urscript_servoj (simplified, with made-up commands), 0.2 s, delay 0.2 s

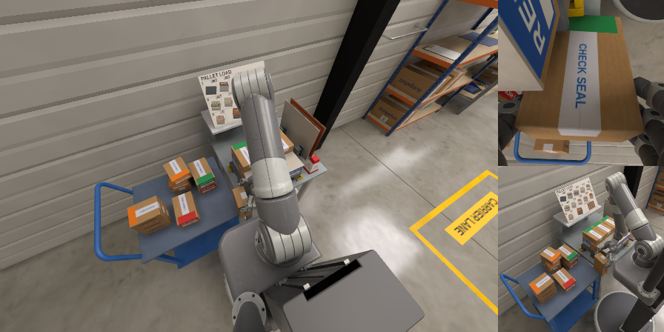R joints 7 50 -22 136 64 62 61, 357 5 152, 5 61 -79, -100 8 0, 111, tips 0 -69 177, 30 65 178, 0 65 178, -30 65 178. Torso joints 844. Base. Camera 5 127 1002, 51 -24 -82, -42 -91 0
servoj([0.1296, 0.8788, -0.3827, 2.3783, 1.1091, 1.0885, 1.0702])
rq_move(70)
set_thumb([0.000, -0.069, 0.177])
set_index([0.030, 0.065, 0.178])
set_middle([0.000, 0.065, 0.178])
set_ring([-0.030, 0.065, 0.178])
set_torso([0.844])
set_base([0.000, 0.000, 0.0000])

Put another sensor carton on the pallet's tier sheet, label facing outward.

servoj([0.1244, 0.8595, -0.3900, 2.3874, 1.0960, 1.0911, 1.0819])
rq_move(98)
set_thumb([0.000, -0.045, 0.177])
set_index([0.030, 0.050, 0.178])
set_middle([0.000, 0.050, 0.178])
set_ring([-0.030, 0.048, 0.178])
set_base([0.000, 0.000, -0.0002])
